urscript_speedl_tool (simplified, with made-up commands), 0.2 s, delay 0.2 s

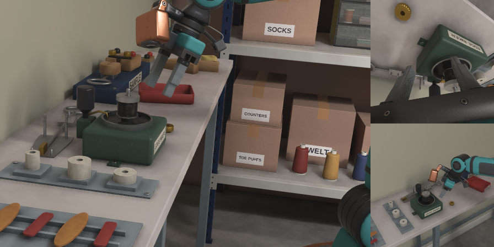R -33 292 1176, -37 91 -18, 53 5 -85, 62. Camera 414, 2 30 95, 100 -7 0

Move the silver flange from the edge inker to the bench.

speedl(in_tool([-0.109, 0.069, 0.056, 0.17, -0.48, 0.37]), a=5)
rq_move(112)
